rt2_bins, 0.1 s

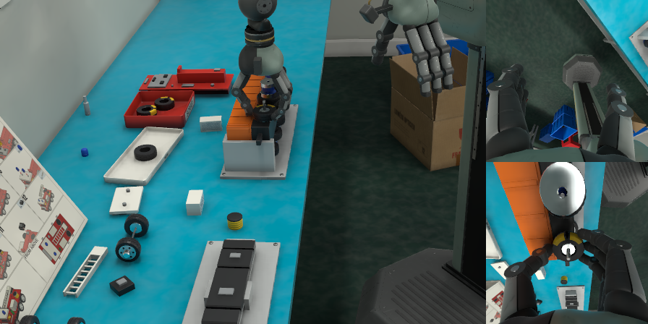R 495 -116 133, 1 0 -100, -79 61 -1, 47, tips 0 -31 144, 23 25 145, 0 34 147, -23 25 146. L 421 243 318, 0 0 -100, 0 -100 0, 126, tips 0 76 145, 23 -74 147, 0 -74 147, -23 -74 147. Base. Camera 1194 1143 808, -40 -78 -49, -87 49 -7

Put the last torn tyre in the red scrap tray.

0 129 128 128 128 128 162 191 128 128 128 128 129 128 128 128 128 128 128 128 128 128 128 128 128 128 0 128 128 128 128 128 128 128 128 128 128 128 128 128 128 128
